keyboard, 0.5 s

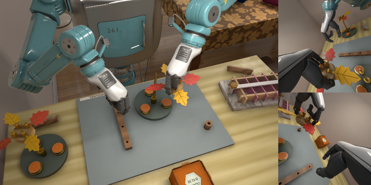R -68 511 350, 0 100 0, 73 0 -69, 20, tips 15 22 125, 16 71 125, 6 44 74. L 103 488 414, 0 100 0, 47 0 88, 34, tips 15 -11 125, 16 -75 125, 7 -44 63. Base. Camera 715, 0 78 62, 100 1 0

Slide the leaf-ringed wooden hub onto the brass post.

R> x1 L> a44 r1 w68 q1 x15
